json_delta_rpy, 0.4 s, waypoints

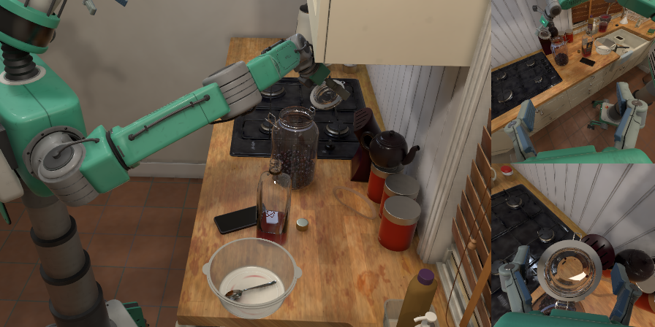R 823 -231 289, 71 -6 -70, -9 -100 0, 116. L 400 298 472, 27 -79 -56, -91 -40 12, 116. Base. Camera -172 -1115 996, 48 63 -60, 79 -61 -1

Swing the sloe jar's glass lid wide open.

{"right": {"position": {"x": -118.0, "y": 10.1, "z": 59.7}, "rotation": {"roll": -0.3, "pitch": -1.8, "yaw": 0.1}}, "left": {"position": {"x": -1.1, "y": -0.2, "z": 0.5}, "rotation": {"roll": 0.1, "pitch": 0.0, "yaw": 0.0}}, "base": {"forward": 0.1, "left": -0.2, "turn_left": 0.0}}
